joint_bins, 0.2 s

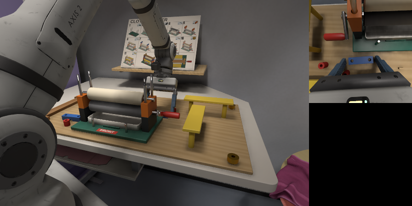R joints -12 37 97 -4 70 -8, 524 85 34, -39 -14 -91, -37 93 1, 90. Torso joints 380. Camera 41 -282 299, 73 58 -36, 62 -79 -2

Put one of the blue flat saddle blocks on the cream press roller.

128 129 128 128 127 128 208 128
